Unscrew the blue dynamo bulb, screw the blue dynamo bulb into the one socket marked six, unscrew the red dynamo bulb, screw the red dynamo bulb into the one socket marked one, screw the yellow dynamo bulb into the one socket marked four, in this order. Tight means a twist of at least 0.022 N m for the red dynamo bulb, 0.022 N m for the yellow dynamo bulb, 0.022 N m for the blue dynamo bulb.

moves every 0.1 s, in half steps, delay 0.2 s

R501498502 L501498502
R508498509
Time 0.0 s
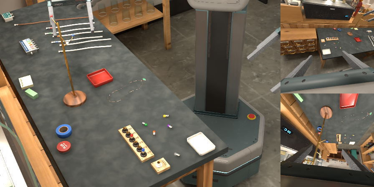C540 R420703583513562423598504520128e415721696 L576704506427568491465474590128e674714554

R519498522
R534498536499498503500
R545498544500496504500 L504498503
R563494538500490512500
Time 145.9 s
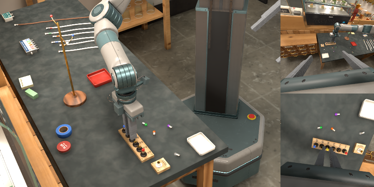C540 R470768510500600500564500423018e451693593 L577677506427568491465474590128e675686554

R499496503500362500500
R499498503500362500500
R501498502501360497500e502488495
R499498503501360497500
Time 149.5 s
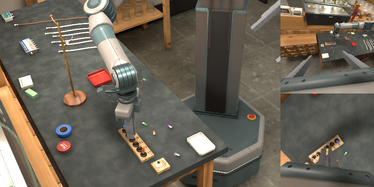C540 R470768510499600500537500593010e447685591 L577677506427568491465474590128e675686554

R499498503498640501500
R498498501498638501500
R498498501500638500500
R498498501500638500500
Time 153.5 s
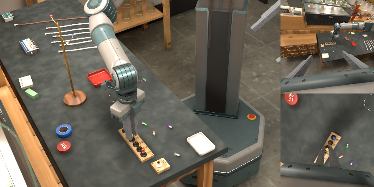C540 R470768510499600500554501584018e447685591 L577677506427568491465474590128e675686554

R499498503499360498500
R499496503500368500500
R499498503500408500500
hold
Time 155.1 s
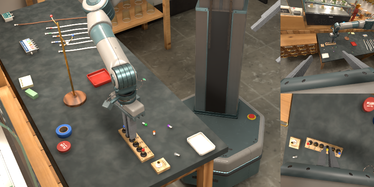C540 R470768510500600500438500578010e446681590 L577677505427568491465474590128e675686554

R499498503498624501500
R499498503498634501500
R499498503498638501500
R499498503500638500500e514522501
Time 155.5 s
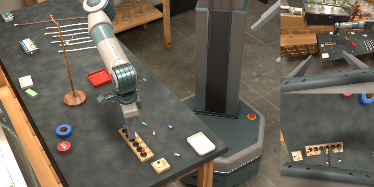C540 R470768510500600500486500599010e446682590 L577677506427568491465474590128e675686554

R499498503500640500500
R501498502500640500500
R501498502498638501500
R500498500498638501500
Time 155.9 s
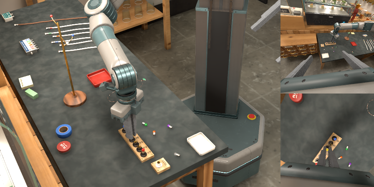C540 R470768510500600501564500577010e448685591 L577677506427568491465474590128e675686554

R498498501498638501500
R498498501498638501500
R498498501498638501500
R498498501498638501500
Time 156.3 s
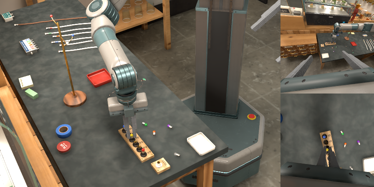C540 R470769510500600501600500504010e449688591 L577677506427568491465474590128e674686554

R498498501498640501500e517524502
R498498501498640501500
R498498501498640501500
R498498501500638500500
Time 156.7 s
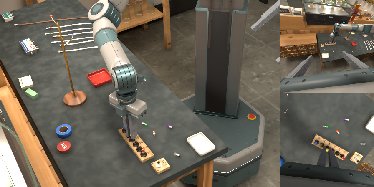C540 R470769510500600501570500429010e450692592 L577677506427568491465474590128e675686554

R497498502500638500500
R499498503500638500500
R501498502500638500500
R501498502500632500500
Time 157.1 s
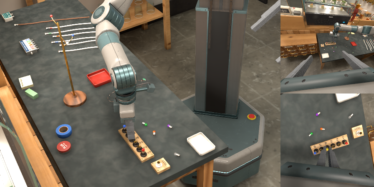C540 R470769510500600500494500400011e452695593 L577677505427568491465474590128e674686554

R501498502500592500500
R501498502498548501500
hold
hold
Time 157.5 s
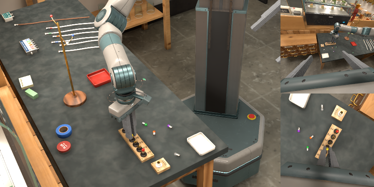C540 R470769510501600501432501427010e455699594 L577677506427568491465474590128e674686554

R500498500500500500500
hold
hold
R500498500500498500520
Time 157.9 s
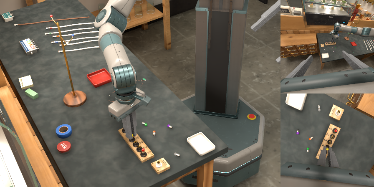C540 R470769510500600500429500429010e455699594 L577677506427568491465474590128e675686554

hold
hold
hold
R500496504
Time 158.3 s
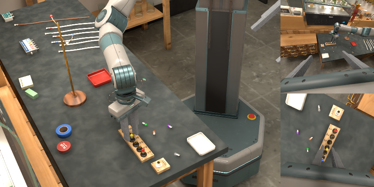C540 R470769510500600501429501429030e455699594 L577677505427568491465474590128e674686554

R500484504
R500468504497498499500e499498498
R501450506494490501500
R502440512488476502500
R504438523480458509500
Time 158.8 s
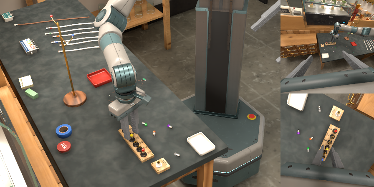C540 R470766510500600500430500429030e455699594 L577677506427568491465474590128e674686554

R503438530473442513500
R506442536470432517500
R506442536470428519500
R508446535472430523500
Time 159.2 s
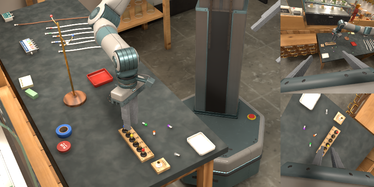C540 R471756512497599489447489416030e446699601 L577677505427568491465474590128e675686554

R509450532474438524500
R507456526478448522500
R505464522483458519500
R503472517487468514500
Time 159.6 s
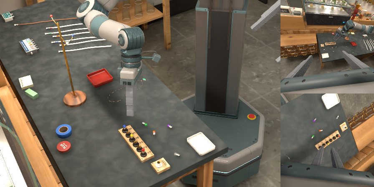C540 R472747518492595469488468406030e435698611 L577677506427568491465474590128e675686554

R502480512492478511500
R500488509
hold
hold
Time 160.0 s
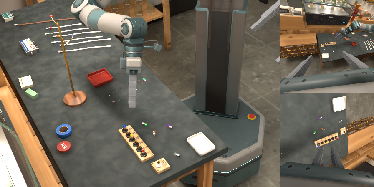C540 R472741521490591459511460409030e430696616 L577677506427568491465474590128e674686554

hold
hold
hold
hold
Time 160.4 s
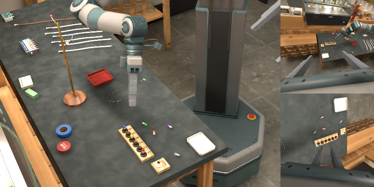C540 R473741521490590458514460410030e429696617 L577677506427568491465474590128e674686554

hold
hold
hold
hold
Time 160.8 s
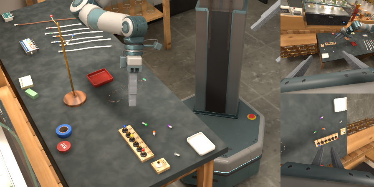C540 R473741521490590458513460409030e429696617 L577677506427568491465474590128e674686554

done
